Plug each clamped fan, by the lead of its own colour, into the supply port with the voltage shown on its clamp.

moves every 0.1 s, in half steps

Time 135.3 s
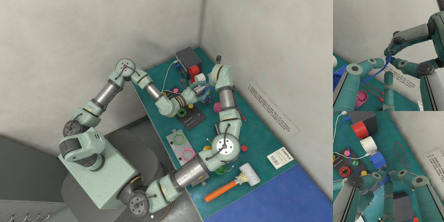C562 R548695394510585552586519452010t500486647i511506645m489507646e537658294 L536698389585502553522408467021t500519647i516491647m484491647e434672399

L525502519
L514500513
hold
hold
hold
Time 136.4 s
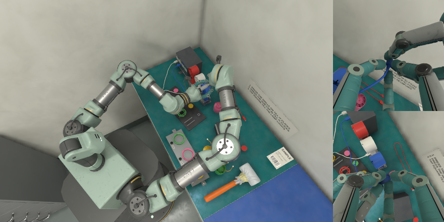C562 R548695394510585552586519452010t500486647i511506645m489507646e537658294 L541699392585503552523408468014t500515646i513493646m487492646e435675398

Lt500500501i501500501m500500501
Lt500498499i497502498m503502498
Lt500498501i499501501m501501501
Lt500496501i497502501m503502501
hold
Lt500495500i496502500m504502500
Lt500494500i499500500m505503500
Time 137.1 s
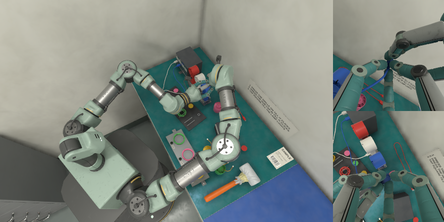C562 R548695394510585552586519452010t500486647i511506645m489507646e537658294 L541699392585503552523408468006t500511647i510495647m490494647e435675398

Lt500499500m503502500
Lt500496498i495503497m505503497
Lt500491495i488507494m510506493
Li489506495m510506494
hold
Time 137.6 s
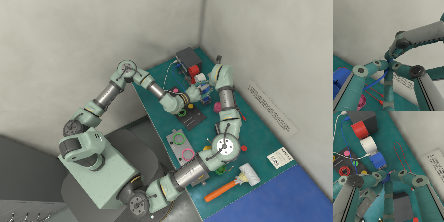C562 R548695394510585552586519452010t500486647i511507645m489507646e537658294 L541699392585503552523408468002t500508647i508495647m492495647e435675398

hold
Rt500505498m504495497
Rt500501500i499500500m501500500 Li490506494
Rt500498500i501501500m499501500 Lm511506494
Rt500497500i503501500m498501500 Lt500492496
Rt500496500i504502500m496501500 Li489506494
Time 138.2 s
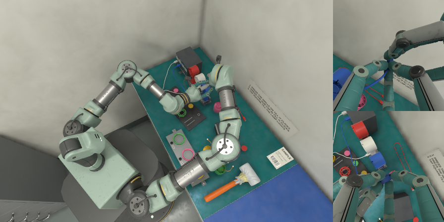C562 R548695394510585552586519452013t500484647i511507645m488509647e537657294 L541699392585503552523408468001t500508647i508495647m492495647e435675398

Rt500493500i507504501m492503500
Lt500491496
Ri505503501 Lm512507493
Li489507493
Lt500491495i488507493
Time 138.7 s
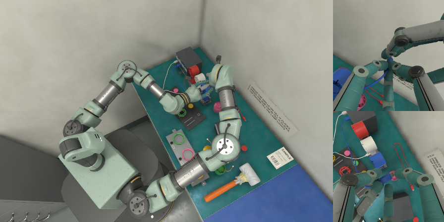C562 R548695394510585552586519452029t500477647i519511646m481512647e537657294 L541699392585503552523408468001t500507647i508495647m492495647e435675398

Ri501500500
hold
Lm513507492
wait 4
R496496499
R494496501
hold
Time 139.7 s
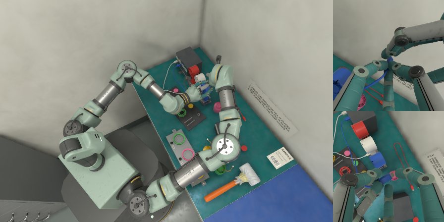C562 R548695394510585552586519452029t500477647i519511646m480512647e537657294 L541699392585503552523408468001t500507647i508495647m492495647e435675398

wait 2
R498498498
hold
R497488493 L489502494
R497468483 L473514483500500498500e500502500
R494448468500496498500 L449530478494500497500
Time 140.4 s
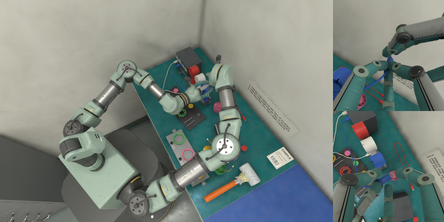C562 R548694394510585552586519452029t500477647i519511646m480512647e537657293 L540700391585503552523408468001t500507647i508495647m492495647e435675398

R489438449502492498500 L424540484485500495500
R477448426502482498500 L401548496472502495500
R463476403500470500500 L384556509465502493500e418544558
R455500392500462500500 L375560513459504492500e403550559
R455514394500460502500 L371562516457504492500e389552558
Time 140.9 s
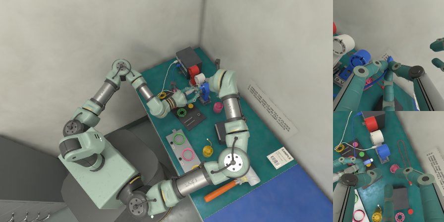C562 R544686381505584554591519462029t500477647i520511646m480512647e542653278 L524709390586508551519404482001t500507647i508495647m492495647e424680407

R460514409500466502500 L377566515456504494500
R467512429498472502500 L393574516460504495500
R474508452498482500500 L427586519471502494500
L472602521482502497500e456586508
R492500488500496500500 L508610520492500499500e495578495
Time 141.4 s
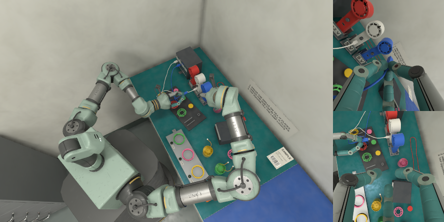C562 R537689365494584553597519482029t500477647i520511646m480512647e546657265 L502727394588517545514401509001t500507647i508495647m492495647e404695414

L529606518
R500498498 L532590514
L524570511500500500500
L515546507
L506524503
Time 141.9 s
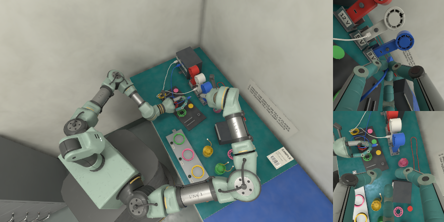C562 R537689365493584553597519482029t500477647i520511646m480512647e546657265 L508745397588517545514402510001t500507647i508495647m492495647e406708412

hold
hold
hold
L515514507
L534530513e527512489
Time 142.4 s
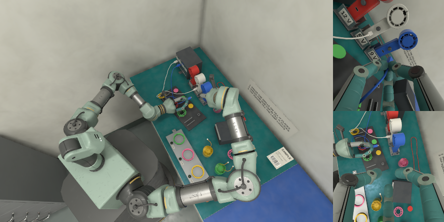C562 R537689365493584553597519482029t500477647i520511646m480512647e546657265 L509748398588517545514402510001t500507647i508495647m492495647e407709411

L553548520500502502500
L561554524
L555548523
L545536519
L536522515
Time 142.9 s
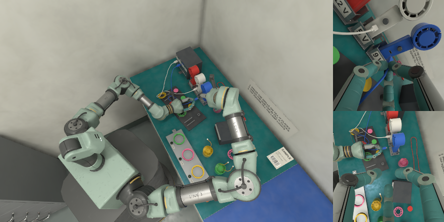C562 R537689365493584553597519482029t500477647i520511646m480512647e546657265 L521757402588518544515402510001t500507647i508495647m492495647e414714408

L528512513
L519504510
hold
hold
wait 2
L500496498502500502500
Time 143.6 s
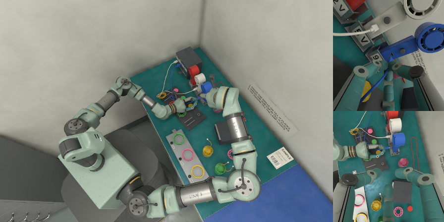C562 R537689365493584553597519482029t500477647i520511646m480512647e546657265 L524759404588518544515402510001t500507647i508495647m492495647e416715406

L504496499502498502500
L510496500502498502500e522490494
L510498502502498502500e520492494
L510498502
L507498503
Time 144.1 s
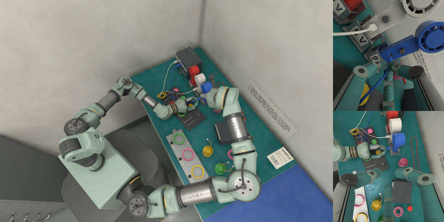C562 R537689365493584553597519482029t500477647i520511646m480512647e546657265 L526759404587519545517402509001t500507647i508495647m492495647e419714405

L507496503
L507496503
L507496503
L507496503
L507494505
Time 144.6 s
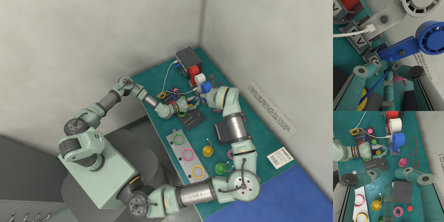C562 R537689365493584553597519482029t500477647i520511646m480512647e546657265 L528759405587520545517402509001t500507647i508495647m492495647e420714405

L507494505
L507490505
L509490506
L513488507
L515488509
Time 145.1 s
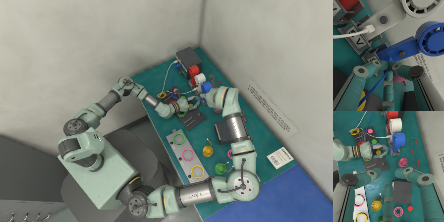C562 R537689365493584553597519482029t500477647i520511646m480512647e546657265 L529759405587520545518402510001t500507647i508495647m492495647e421714404

L517488509
L519488510
L520486512
L522484512
L520484510
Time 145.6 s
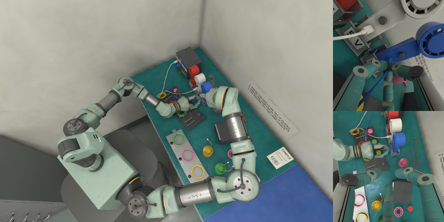C562 R537689365494584553597519482029t500477647i520511646m480512647e546657265 L530758406587521545518402510001t500507646i508494647m492494647e421713404

hold
L500498500500500498500
L498498500
hold
hold
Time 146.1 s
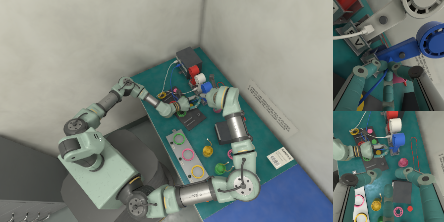C562 R537689365493584553597519482029t500477647i520511646m480512647e546657265 L530759406587521545518402511001t500506646i508495647m492494647e421714404

hold
hold
L498494498502500498500
L494496497
hold
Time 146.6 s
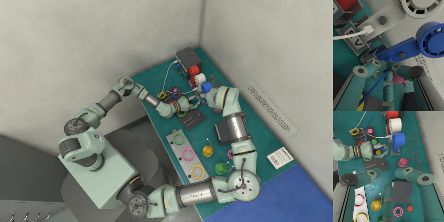C562 R537689365493584553597519482029t500477647i520511646m480512647e546657265 L530758406587520545518402510001t500506646i508495647m492494647e421714404

hold
L494496497
hold
hold
Lt500493496i489507493m511507493
Lt500500498i496503496m503503496
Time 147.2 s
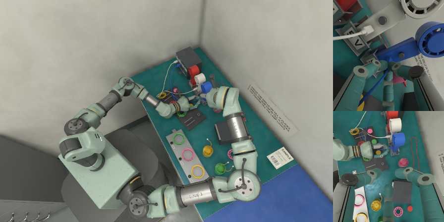C562 R537689365493584553597519482029t500477647i520511646m480512647e546657265 L530758406587520545518402509001t500507646i508495647m492495647e421714404

Lt500508500i505498499m495498499
Lt500511500i507496500m492496500
Lt500510501i508495500m492495501
Lt500505501m495497501
Lt500501500i502498500
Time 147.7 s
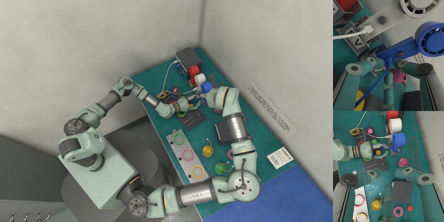C562 R537689365493584553597519482029t500477647i520511646m480512647e546657265 L529758405587520545517402509021t500518647i516491646m484491647e420714404

hold
Li499500500
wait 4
L496496499
L493490497
L487476493
L481462490
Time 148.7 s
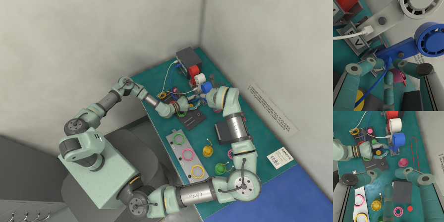C562 R537689365493584553597519482029t500477647i520511646m480512647e546657265 L529757405587520545518402509020t500518646i516491646m484491647e420714405

L476450489e487468516
L468442486e484456519
L458430484500500502500
L445414477497500506500
L432396473497502507500e458414531
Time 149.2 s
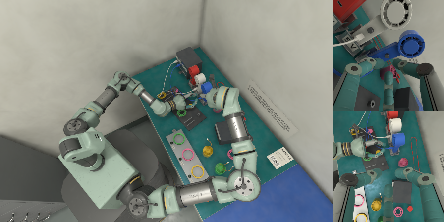C562 R537689365493584553597519482029t500477647i520511646m480512647e546657265 L522746402587521545519402510020t500518646i515491646m484491647e416704409

L420388469499510504500e439410533
L412390469506522499500
L408402468512536492500
L406414470519552485500
L404422470522562480500
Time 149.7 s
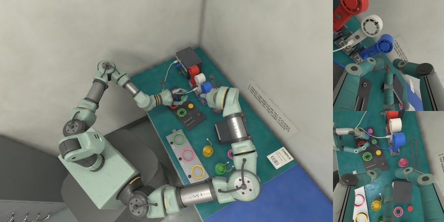C562 R537689365493584553597519482029t500477647i520511646m480512647e546657265 L506725396593518530518402502020t500518646i515491646m484491647e396690416

L402428469524568478500
L406432470524566478500
L414440469522562480500
L429452476519552483500
L445464481516540489500
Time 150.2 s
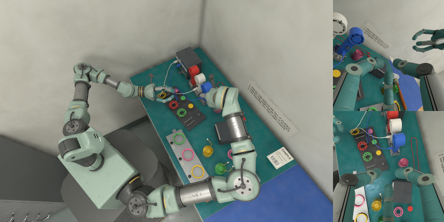C562 R537689365493584553597519482029t500477647i520511646m480512647e546657265 L488710389599502489500402483020t500518646i515491646m484491647e364694416

L461478491514526492500
hold
L492494499502506498500
L499494496
hold
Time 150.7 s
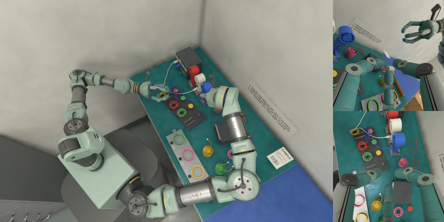C562 R537689365493584553597519482029t500477647i520511646m480512647e546657265 L483708388597500477495403478020t500518646i515491646m484491647e356702413

hold
hold
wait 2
L501496494
hold
hold
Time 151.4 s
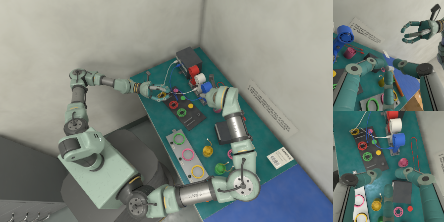C562 R537689365493584553597519482029t500477647i520511646m480512647e546657265 L483708387597500477494403478020t500518646i515491646m484491647e357701413

hold
L499498496
hold
B500500501
B500500507
B501499520
B501498535
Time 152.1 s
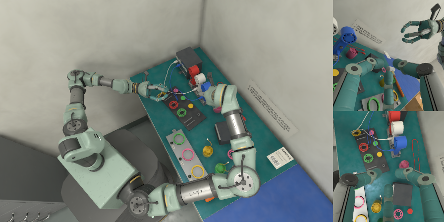C562 R534689369492584553597519486029t500477647i520511646m480512647e547657268 L480708389598500481495403478020t500518646i515491646m484491647e354701412

B502497549
B502496560
B503495569
B503495575
B503495579
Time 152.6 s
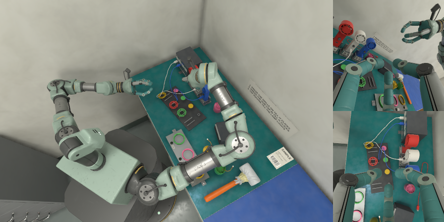C562 R514689394480584550598519508029t500477647i520511646m480512647e549657296 L456708401600500504500403477020t500518646i515491646m484491647e330701396

B503495579
B503495576
B503496570
B503497562
B502497551
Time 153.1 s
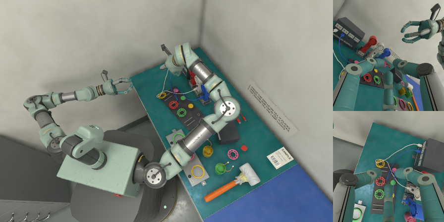C562 R488689413469584544593519530029t500477647i520511646m480512647e543657330 L430708407596500526506403478020t500518646i515491646m484491647e306701370

B501497538
B501498523
hold
hold
hold
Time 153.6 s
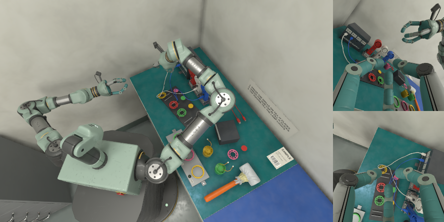C562 R479689419466584541591519537029t500477647i520511646m480512647e540657340 L421708408594500534507403478020t500518646i515491646m484491647e301701362

hold
hold
R524506492498512502500i501500500m499500500 L512496492500502500500
R552516485495524505500 L523496486498504500500
R590528478491540506500 L536494480496506499500
R613536473488550510500 L545492476496506501500
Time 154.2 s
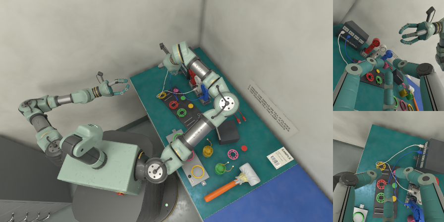C562 R487692417470585543595522524030t500477647i520511646m480512647e544658336 L425708406595500531506402479020t500518646i515491646m484491647e303700364

R634542470486560510500 L554492472494506501500
R643546466484564511500 L561492469494508501500
R649548467484568511500 L568492466492510500500
R649548467484568511500 L572492465492512500500
R649548467484570511500 L575492461492512500500
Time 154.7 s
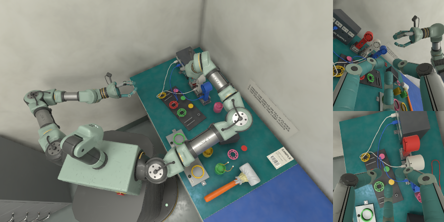C562 R517702411483588545592530477030t500477647i520511647m479512647e555665323 L438706400597501525506401484020t500518646i515491646m484491647e311693373

R649548467484570511500 L575492461492512499500
R649548467484570511500 L577492460492510499500
R647548467484568511500 L576492462492510500500
R643548464484568511500 L576492462492512500500
R635550463484570511500 L576492462492512500500
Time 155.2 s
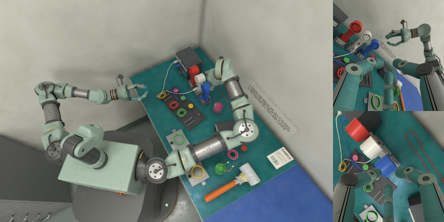C562 R548713404495592539567532433030t500477647i520511647m479512647e560671313 L454706392598503517505401490020t500518646i515491646m484491647e326688383

R620550458484572511500e509516483 L576492462492512500500
R602552454484572511500e507512485 L576492462492512500500
R585552449481574513500 L576492464490512500500
R572552444481574513500 L576494464490512498500
R564554443481576513500 L576492464490512498500
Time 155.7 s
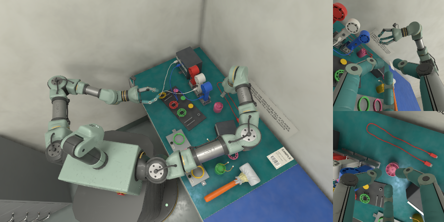C562 R569724395504596527521526406030t500477647i520511647m479512647e562674308 L471705385600503508504400496020t500518646i515491646m484491647e342686389

R560554440481576513500 L576494466490510498500
R560556440481576513500 L572494465492510500500
R560554440481576513500 L569496466492510500500
R560554440481576513500 L563494469492510500500
R558554440481574513500 L556494472492510499500
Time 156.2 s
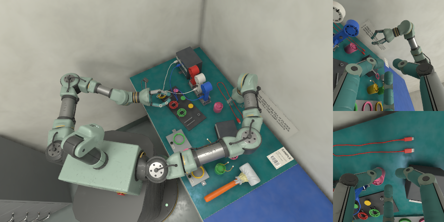C562 R582736382505599511467512406030t500477647i520511647m479512647e563678306 L486704378600504501504400502020t500518646i515491646m484491647e358686392

R553550445484568511500 L547494476494508499500
R548544450486560510500 L541496479496506499500
R538534460488550508500 L532496484496504499500
R528524469491538506500 L523496486498504500500
R516514481493522503500 L514496490
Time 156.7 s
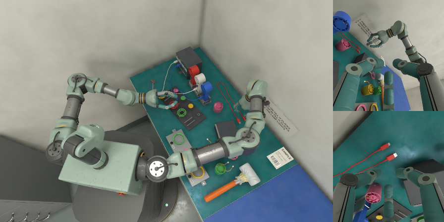C562 R591745373500600501434501425030t500477647i520511647m479512647e563682307 L494704375600503497503400505020t500518646i515491646m484491647e367688393

hold
hold
L496496497500500500500
hold
hold
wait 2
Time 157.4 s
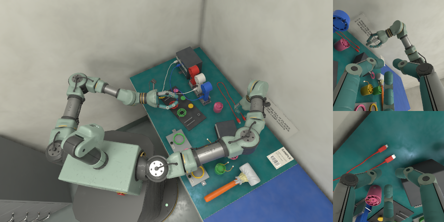C562 R592746373500600500432500427030t500477647i520511647m479512647e563682308 L494704375600503496504400505020t500518646i515491646m484491647e368688393

R496496499 L494498501
hold
hold
R496494499
hold
hold
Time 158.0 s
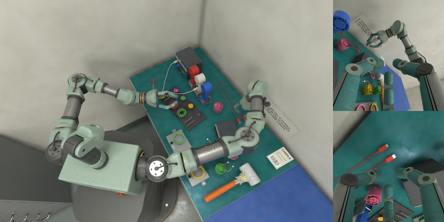C562 R591746373500600500432500427030t500477647i520511647m479512647e563682308 L494704375600503496504400505020t500518646i515491646m484491647e368688393

R499516494
R500540490500498500500
R501566484
R501578482500496500500
R501576482
